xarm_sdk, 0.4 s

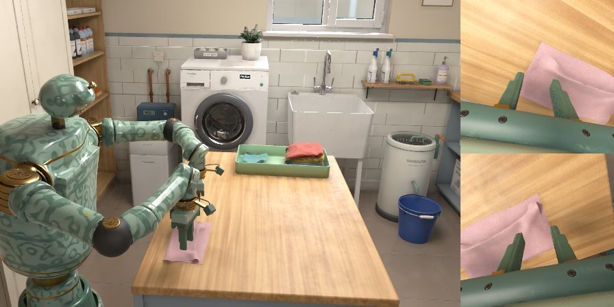R 503 -107 64, 0 1 -100, -21 -98 -1, 42. L 503 101 63, 0 -1 -100, 20 -98 1, 42. Base. Camera 701 -1208 778, -6 93 -36, 100 7 1
right.set_servo_cartesian([502.8, -106.7, 63.5, -179.7, 0.1, -12.4])
right.set_gripper_position(322)
left.set_servo_cartesian([503.4, 100.7, 63.3, 179.2, 0.1, 11.6])
left.set_gripper_position(328)
base.move(0.0, 0.0, 0.0)

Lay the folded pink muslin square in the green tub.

right.set_servo_cartesian([497.8, -106.0, 59.4, -179.6, -0.2, -1.2])
left.set_servo_cartesian([499.3, 100.7, 59.7, 179.2, -0.3, 0.4])
base.move(0.0, -0.2, 0.0)
